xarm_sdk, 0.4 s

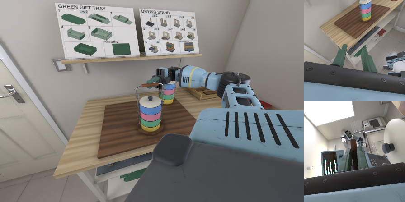R 418 -447 292, 11 99 0, 0 0 -100, 15. L 395 200 359, 22 -85 -49, -92 -1 -39, 36. Base. Head -56 32. Camera 150 -74 485, 48 -70 -53, -82 -57 0
right.set_servo_cartesian([418.2, -447.1, 291.7, -90.3, -0.1, -6.4])
right.set_gripper_position(112)
left.set_servo_cartesian([394.8, 199.7, 359.3, -141.3, -51.6, -121.2])
left.set_gripper_position(280)
base.move(0.0, 0.0, 0.0)
head.move(-55.6, 32.2)

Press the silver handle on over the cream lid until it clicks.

right.set_servo_cartesian([417.4, -447.9, 287.6, -89.7, 0.4, -5.9])
right.set_gripper_position(3)
left.set_servo_cartesian([394.9, 199.8, 359.2, -141.4, -51.6, -121.1])
base.move(0.1, 0.1, 0.0)
head.move(-55.5, 32.3)
